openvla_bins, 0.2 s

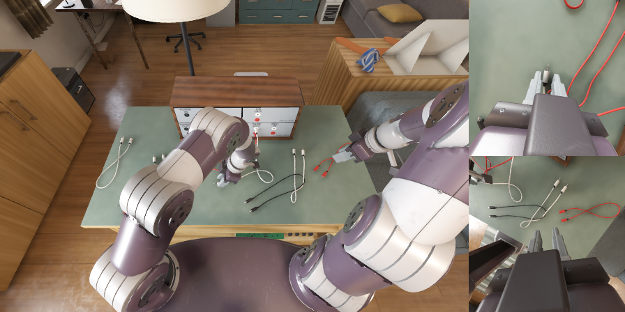R 338 -3 665, -24 28 93, 77 -53 36, 24. L -51 100 847, -43 52 74, -6 -83 56, 24. Base. Head 0 55. Camera 783, 0 -56 -83

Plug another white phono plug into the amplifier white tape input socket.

128 128 128 128 128 128 64 128 131 133 128 128 128 64 128 128 128 128 128
